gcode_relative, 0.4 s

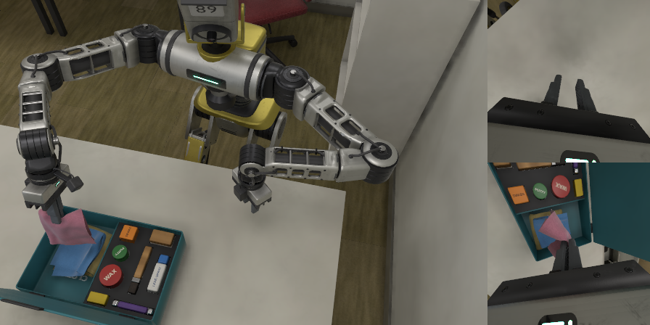R 586 -163 248, 32 8 -94, 92 20 33, 3. L 311 218 131, 0 -1 -100, 53 85 0, 28. Base. Camera 827 426 1132, -52 -23 -82, -40 92 0

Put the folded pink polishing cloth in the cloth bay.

T1 G91 G1 X-13.7 Y-42.9 Z0.5 A0.1 B-0.2 C-3.9 S0.0
T2 G91 G1 X0.0 Y0.0 Z0.0 A0.0 B0.0 C0.5 S28.2
M100 (base) 0.0 0.0 4.3
